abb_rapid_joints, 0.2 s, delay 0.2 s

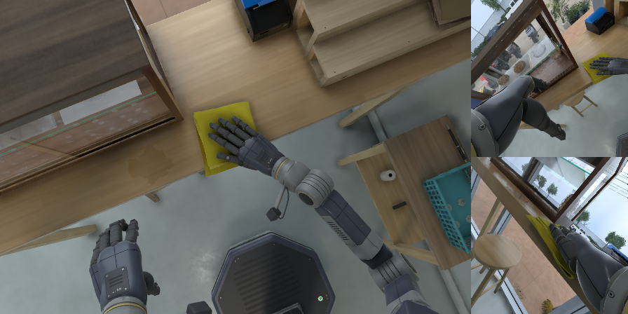R joints 46 21 -64 94 36 -39 -18, 562 -63 949, 40 26 -88, 74 48 48, 30, tips 56 104 75, 27 143 97, 4 153 102, -18 144 98, -40 125 83. L joints 45 100 -42 109 80 -115 57, 421 177 1288, 0 0 -100, -100 0 0, 96, tips 15 12 123, 21 -106 124, 4 -106 125, -13 -107 122, -28 -104 102. Torso joints 654. Camera 451 -3 1969, 10 -5 -99, -39 -92 0
T_ROB_R: MoveAbsJ [46.0,20.9,-64.1,94.3,36.2,-39.3,-18.3], vmax, fine, tool0;
T_ROB_R: g_MoveTo 29.6;
T_ROB_R: Set_thumb [55.6,103.8,74.7];
T_ROB_R: Set_index [26.7,143.4,97.1];
T_ROB_R: Set_middle [4.4,153.4,102.0];
T_ROB_R: Set_ring [-17.7,144.5,97.6];
T_ROB_R: Set_little [-39.9,125.2,82.6];
T_ROB_L: MoveAbsJ [44.5,100.3,-42.1,108.6,80.5,-115.4,57.4], vmax, fine, tool0;
T_ROB_L: g_MoveTo 96.0;
T_ROB_L: Set_thumb [15.0,12.0,123.1];
T_ROB_L: Set_index [21.1,-105.6,124.2];
T_ROB_L: Set_middle [4.0,-106.2,125.3];
T_ROB_L: Set_ring [-12.6,-106.9,121.5];
T_ROB_L: Set_little [-28.2,-104.3,102.2];
Set_torso [653.7];

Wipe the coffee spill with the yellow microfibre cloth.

T_ROB_R: MoveAbsJ [35.2,14.3,-54.7,97.0,2.7,-41.5,9.8], vmax, fine, tool0;
T_ROB_R: g_MoveTo 28.2;
T_ROB_R: Set_thumb [53.3,103.2,76.8];
T_ROB_R: Set_index [25.6,141.7,98.6];
T_ROB_R: Set_middle [3.4,151.4,104.0];
T_ROB_R: Set_ring [-18.7,143.5,98.6];
T_ROB_R: Set_little [-39.9,125.3,82.7];
T_ROB_L: MoveAbsJ [44.4,100.4,-42.3,108.4,80.3,-115.2,57.3], vmax, fine, tool0;
